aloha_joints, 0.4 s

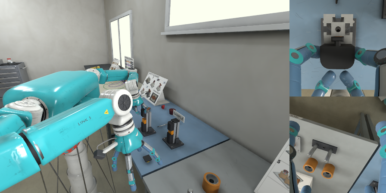R joints 75 83 -57 123 91 -88 -32, 420 -326 1088, 24 -3 -97, 0 100 -3, 126, tips 0 -73 123, 72 0 123, 0 72 123, -72 0 123. L joints 68 60 -66 133 -110 98 70, 376 233 974, 24 15 -96, 94 -27 19, 33, tips 0 33 123, 34 0 123, 0 -13 117, -13 0 117. Torso joints 478. Base. Camera 470 -660 1450, -7 93 -37, 100 7 0
[1.188, 1.045, -1.152, 2.319, -1.925, 1.703, 1.224, 0.26, 0.000, 0.033, 0.123, 0.034, 0.000, 0.123, 0.000, -0.013, 0.117, -0.013, 0.000, 0.117, 1.317, 1.452, -1.003, 2.146, 1.595, -1.543, -0.559, 1.00, 0.000, -0.073, 0.123, 0.072, 0.000, 0.123, 0.000, 0.072, 0.123, -0.072, 0.000, 0.123, 0.478, 0.000, 0.000, 0.000]

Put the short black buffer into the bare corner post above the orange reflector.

[1.139, 1.028, -1.192, 2.303, -2.005, 1.673, 1.222, 0.14, 0.000, 0.016, 0.117, 0.010, 0.000, 0.114, 0.000, -0.013, 0.116, -0.013, 0.000, 0.116, 1.317, 1.451, -1.003, 2.146, 1.595, -1.544, -0.559, 1.00, 0.000, -0.073, 0.123, 0.072, 0.000, 0.123, 0.000, 0.072, 0.123, -0.072, 0.000, 0.123, 0.478, 0.000, 0.000, 0.000]
